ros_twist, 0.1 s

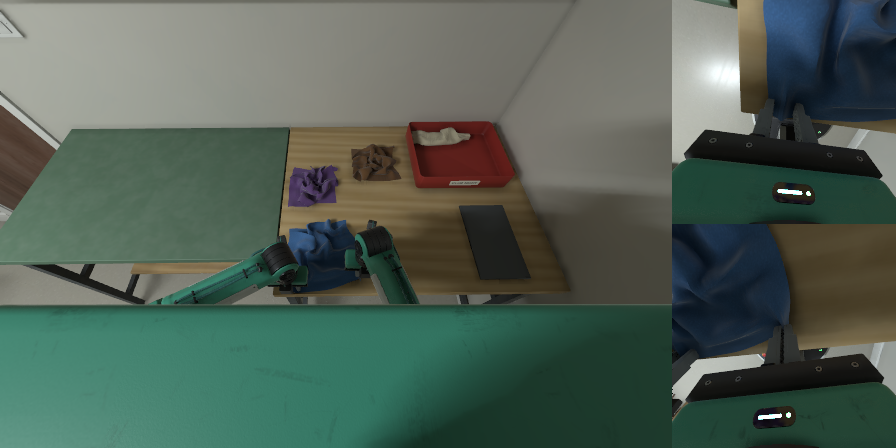R 397 -73 35, 0 8 -100, 0 -100 -8, 2. L 359 135 14, 0 0 -100, 0 -100 0, 28. Base. Head 0 60. Camera 119 1 817, 50 0 -87, 0 -100 0

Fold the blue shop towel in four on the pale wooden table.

right_twist: {linear: {x: 0.000, y: 0.000, z: 0.000}, angular: {x: 0.00, y: 0.00, z: 0.00}}
right_gripper: {position: 0.000}
left_twist: {linear: {x: 0.001, y: -0.002, z: 0.009}, angular: {x: 0.05, y: 0.00, z: 0.00}}
left_gripper: {position: 0.021}
cmd_vel: {linear: {x: 0.000, y: 0.000}, angular: {z: 0.00}}
head: {pan: 0.00, tilt: 0.00}
